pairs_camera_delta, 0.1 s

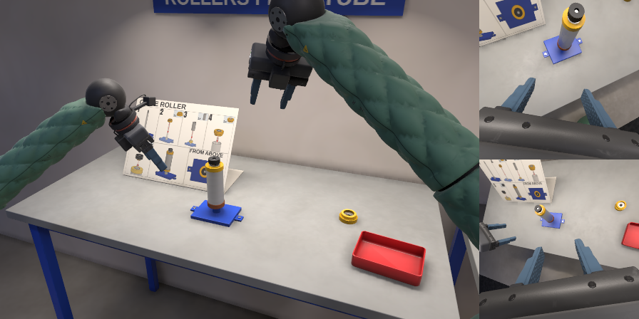R 60 -124 748, -14 53 83, 99 14 8, 52. L -223 2 958, 40 69 60, 54 34 -77, 78. Base. Camera 633, -1 -91 -42

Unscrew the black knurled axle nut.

R: position x=-29 y=+2 z=+47 rotation rx=-4.8 ry=+1.8 rz=-0.2 | L: position x=+1 y=+4 z=+4 rotation rx=+0.2 ry=+0.0 rz=+0.0 | base forward=+0 left=+0 turn_left=+0.0
